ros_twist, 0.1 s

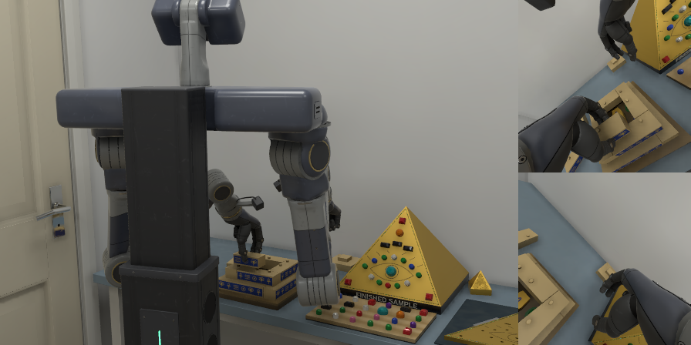R 442 -173 931, 0 0 -100, 100 -1 0, 42, tips 15 18 124, 24 75 125, 6 75 125, -10 41 66, -22 39 59. L 341 -5 910, 1 0 -100, -97 25 -1, 29, tips 15 -26 124, 23 -70 125, 7 -70 125, -10 -43 56, -22 -42 51. Base. Camera -1164 -520 1423, 94 30 -18, 30 -95 -2

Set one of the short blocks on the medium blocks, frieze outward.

right_twist: {linear: {x: 0.000, y: 0.000, z: 0.000}, angular: {x: 0.00, y: 0.00, z: 0.00}}
right_gripper: {position: 0.042}
right_thumb: {thumb_x: 0.000, thumb_y: 0.000, thumb_z: 0.000}
right_index: {index_x: 0.000, index_y: 0.000, index_z: 0.000}
right_middle: {middle_x: 0.000, middle_y: 0.000, middle_z: 0.000}
right_ring: {ring_x: 0.000, ring_y: 0.000, ring_z: 0.000}
right_little: {little_x: 0.000, little_y: 0.000, little_z: 0.000}
left_twist: {linear: {x: 0.000, y: -0.001, z: -0.024}, angular: {x: 0.00, y: 0.00, z: 0.00}}
left_gripper: {position: 0.014}
left_thumb: {thumb_x: 0.000, thumb_y: 0.000, thumb_z: 0.000}
left_index: {index_x: 0.000, index_y: 0.000, index_z: 0.000}
left_middle: {middle_x: 0.000, middle_y: 0.000, middle_z: 0.000}
left_ring: {ring_x: 0.000, ring_y: 0.000, ring_z: 0.000}
left_little: {little_x: 0.000, little_y: 0.000, little_z: 0.000}
cmd_vel: {linear: {x: 0.000, y: 0.000}, angular: {z: 0.00}}
